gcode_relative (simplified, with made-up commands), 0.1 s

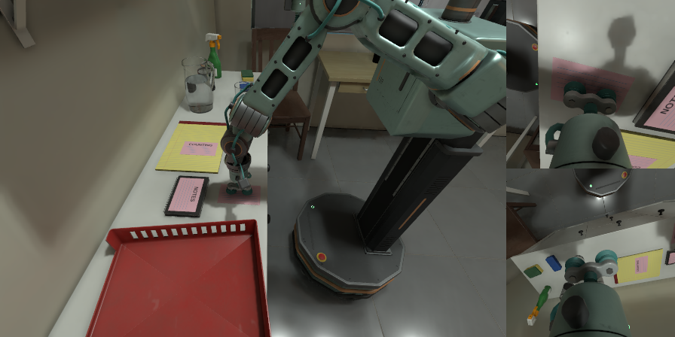R 408 -214 345, 0 0 -100, 0 100 0, 40. L 564 230 16, -1 0 -100, 100 0 -1, 0. Camera 515 681 545, 2 -72 -69, -100 -5 3

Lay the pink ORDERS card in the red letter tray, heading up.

T2 G91 G1 X-0.5 Y0.2 Z-5.0
